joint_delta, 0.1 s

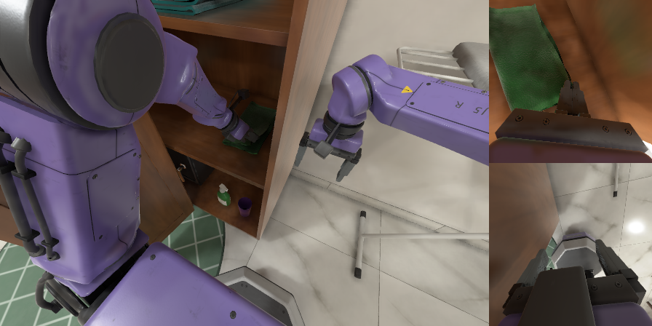R joints 125 16 75 90 91 105 -146, 457 0 672, 0 0 -100, 0 -100 0, 94. L joints 163 -12 -14 121 95 -45 91, 541 227 617, 57 -34 -75, -47 -88 4, 4. Torso joints 306. Camera 119 36 1018, 57 30 -76, 47 -88 0

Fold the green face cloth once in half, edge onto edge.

L465518521501525499436501
